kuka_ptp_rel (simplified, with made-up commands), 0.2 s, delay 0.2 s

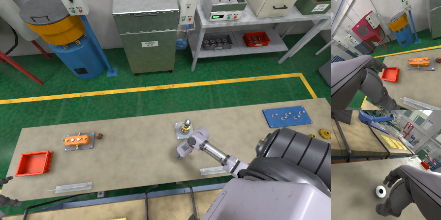R joints -27 7 101 45 -70 -91, 193 -205 55, 0 0 -100, 18 98 0, 55, tips 15 12 124, 24 82 125, 5 82 125, -11 40 66, -27 38 60. L joints 24 25 91 25 -78 0, 593 425 359, 0 0 -100, -100 0 0, 96, tips 15 12 123, 26 -105 124, 5 -106 125, -16 -106 122, -40 -102 103. Torso joints 720. Base. Camera 201 -43 990, 29 -30 -91, -72 -69 0

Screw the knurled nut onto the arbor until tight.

R: PTP_REL {A1 1.31, A2 -1.77, A3 -3.13, A4 -1.15, A5 1.02, A6 -1.67}
R: GRIP(55.6)
